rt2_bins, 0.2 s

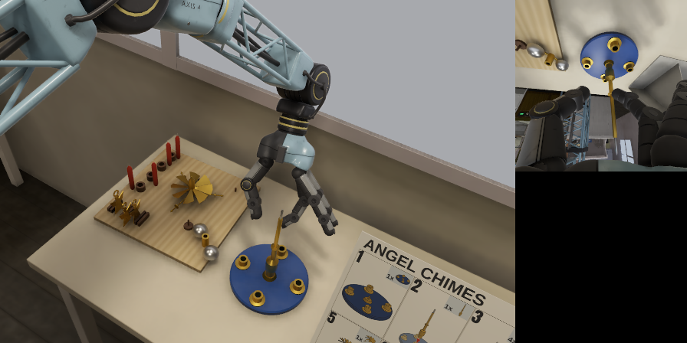R 626 -440 153, -53 9 -85, -23 -97 4, 39, tips 0 -32 176, 30 124 157, 0 30 178, -30 123 158. Camera 24 -406 852, 72 1 -70, 10 -99 9

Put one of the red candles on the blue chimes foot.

0 137 151 133 129 129 156 189 128 128 128 128 128 128 128 128 128 128 128 128
